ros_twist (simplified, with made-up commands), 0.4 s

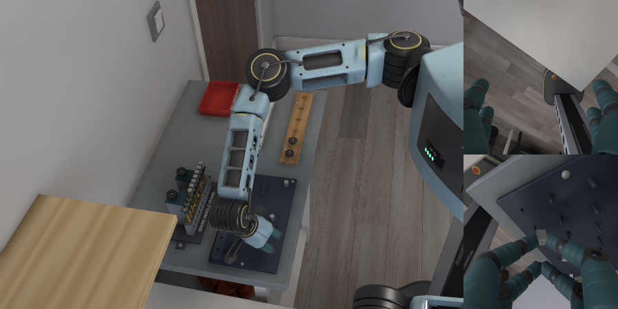R 421 -183 53, -39 -21 -90, 48 -88 0, 4, tips 19 -8 129, 19 11 130, -19 5 130, -19 -4 130. L 442 262 285, 0 0 -100, 0 -100 0, 112, tips 19 66 131, 19 -66 131, -19 -66 131, -19 66 131. Base. Camera 628 460 1072, -16 -66 -73, -93 35 -11

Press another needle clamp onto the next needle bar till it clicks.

right_twist: {linear: {x: 0.065, y: -0.070, z: 0.059}, angular: {x: 0.00, y: -0.01, z: -1.46}}
right_gripper: {position: 0.000}
right_thumb: {thumb_x: 0.000, thumb_y: 0.000, thumb_z: 0.000}
right_index: {index_x: 0.000, index_y: 0.000, index_z: 0.000}
right_middle: {middle_x: 0.000, middle_y: 0.000, middle_z: 0.000}
right_ring: {ring_x: 0.000, ring_y: 0.000, ring_z: 0.000}
left_twist: {linear: {x: 0.000, y: -0.001, z: 0.000}, angular: {x: 0.00, y: 0.00, z: 0.00}}
left_gripper: {position: 0.112}
left_thumb: {thumb_x: 0.000, thumb_y: 0.000, thumb_z: 0.000}
left_index: {index_x: 0.000, index_y: 0.000, index_z: 0.000}
left_middle: {middle_x: 0.000, middle_y: 0.000, middle_z: 0.000}
left_ring: {ring_x: 0.000, ring_y: 0.000, ring_z: 0.000}
cmd_vel: {linear: {x: 0.000, y: 0.000}, angular: {z: 0.000}}
